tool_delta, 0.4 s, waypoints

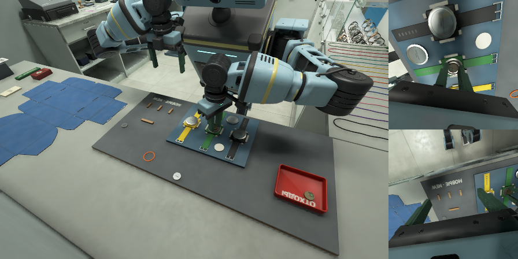R -115 313 647, 0 100 0, 89 0 -45, 110. L 48 445 454, 0 100 0, -78 0 -63, 23. Base. Camera 493, -4 71 70, 100 5 0

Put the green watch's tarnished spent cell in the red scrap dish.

R500500500 L501500496500500500495 B500500500
